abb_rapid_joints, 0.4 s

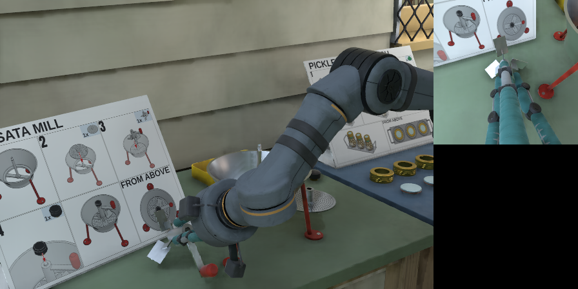R joints -62 -32 66 68 -86 82 69, 351 605 91, 83 0 -56, 34 -79 51, 22. Torso joints 691. Base. Camera -533 1088 616, 80 -50 -34, -53 -85 0
MoveAbsJ [-61.7,-32.0,66.1,68.1,-86.0,82.5,69.0], vmax, fine, tool0;
g_MoveTo 21.6;
Set_torso [691.2];
Set_base [0.0,0.0,0.0];

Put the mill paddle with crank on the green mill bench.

MoveAbsJ [-61.7,-32.2,68.0,67.3,-87.2,83.0,72.0], vmax, fine, tool0;
g_MoveTo 14.1;
